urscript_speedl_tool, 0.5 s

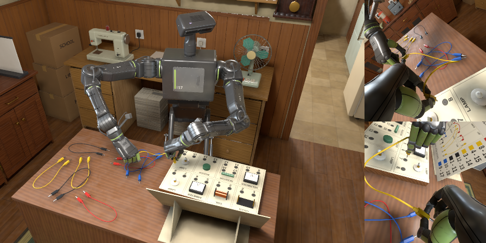R -216 941 1010, 3 98 18, 76 9 -64, 1, tips 18 34 106, 19 56 107, 7 45 63, -10 42 56, -22 42 51. L -25 915 1001, 1 100 2, 95 0 -30, 1, tips 19 -34 124, 17 -56 126, 6 -45 63, -10 -43 56, -22 -41 51. Base. Camera 1827, 1 58 82, 100 -1 0

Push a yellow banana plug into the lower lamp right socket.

speedl(in_tool([0.191, -0.086, 0.017, 0.32, 0.90, 0.44]), a=5) # right
rq_move(255) # right
set_thumb([0.000, 0.000, 0.000]) # right
set_index([0.000, 0.000, 0.000]) # right
set_middle([0.000, 0.000, 0.000]) # right
set_ring([0.000, 0.000, 0.000]) # right
set_little([0.000, 0.000, 0.000]) # right
speedl(in_tool([-0.001, -0.001, 0.091, 0.01, 0.02, 0.07]), a=5) # left
rq_move(255) # left
set_thumb([0.000, 0.000, 0.000]) # left
set_index([0.000, 0.000, 0.000]) # left
set_middle([0.000, 0.000, 0.000]) # left
set_ring([0.000, 0.000, 0.000]) # left
set_little([0.000, 0.000, 0.000]) # left
set_base([0.000, 0.000, 0.000])
